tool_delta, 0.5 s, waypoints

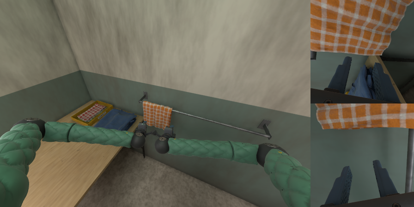R 122 619 546, 39 34 85, 4 -93 36, 36. L -75 621 591, 12 37 92, -3 93 -37, 36. Base. Head 8 35. Camera 821, 0 58 81, 100 0 0

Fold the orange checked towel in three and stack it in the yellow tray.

R555399540437488516500 L469593586565506496500 B500500500
